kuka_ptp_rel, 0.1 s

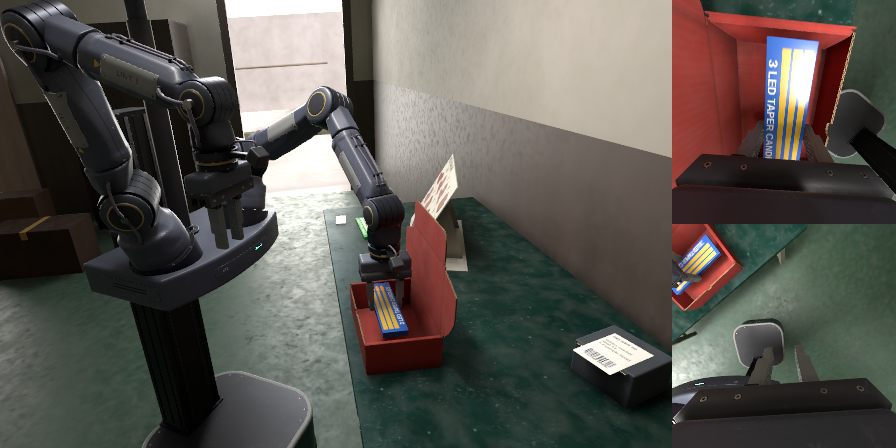R joints -35 6 -36 107 -18 69 6, 379 -269 349, 0 0 -100, 0 -100 0, 30. L joints -15 69 6 70 -32 53 -20, 557 9 90, 0 0 -100, -86 -51 0, 53. Torso joints 571. Base. Camera 837 -777 622, -42 83 -37, 90 43 -6

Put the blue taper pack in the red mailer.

L: PTP_REL {A1 0.31, A2 1.85, A3 -0.44, A4 -0.65, A5 -0.30, A6 -1.35, A7 0.09}
L: GRIP(42.8)
